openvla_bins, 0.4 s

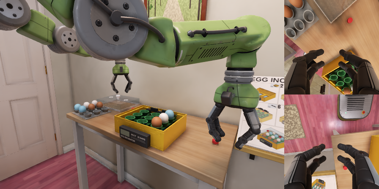R 235 115 385, 0 98 21, -73 -14 67, 31, tips 18 -24 147, 18 23 147, -18 24 147, -18 -24 147. L -119 -24 833, 3 99 15, 97 -6 22, 39, tips 19 27 147, 18 -28 146, -18 -27 146, -18 27 146. Base. Camera 320, 0 -98 -21

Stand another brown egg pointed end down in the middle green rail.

128 128 128 128 128 128 63 128 128 128 128 128 128 128 128 128 128 128 128 69 123 174 133 75 119 79 128 128 128 128 128 128 128 128 128 128 128 128 128 128 128
